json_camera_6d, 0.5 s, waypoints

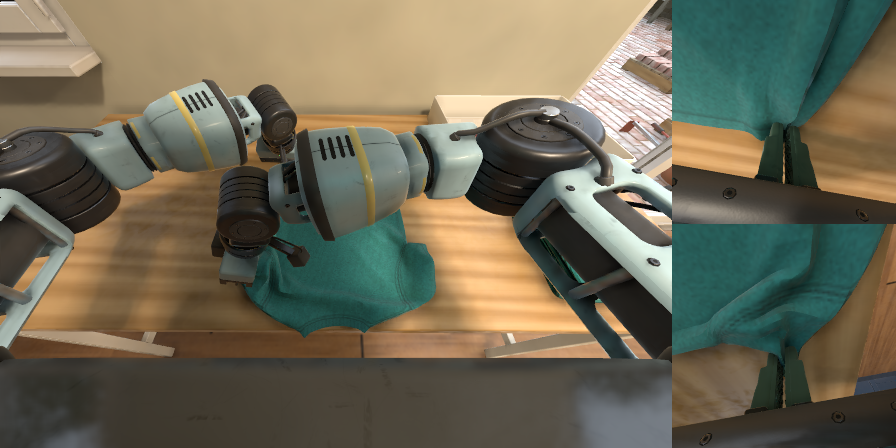R -180 89 431, -36 54 76, 0 82 -57, 5. L -124 -149 612, -3 26 97, -100 -2 -3, 4. Base. Head 0 55. Camera 1238, 0 -57 -82
{"right": {"position": [-0.180, 0.089, 0.431], "rotation": [0.933, 0.204, 0.298, 0.004, 0.820, -0.572], "gripper": 0.005}, "left": {"position": [-0.124, -0.149, 0.612], "rotation": [-0.012, 0.966, -0.256, -0.999, -0.021, -0.030], "gripper": 0.004}, "base": [0.000, 0.000, 0.000], "head": [0.000, 0.960]}

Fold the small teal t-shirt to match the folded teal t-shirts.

{"right": {"position": [-0.158, 0.068, 0.401], "rotation": [0.920, 0.221, 0.324, 0.003, 0.821, -0.571], "gripper": 0.004}, "left": {"position": [-0.117, -0.157, 0.600], "rotation": [-0.030, 0.969, -0.244, -0.993, -0.056, -0.101], "gripper": 0.007}, "base": [0.000, 0.000, 0.000], "head": [0.000, 0.958]}
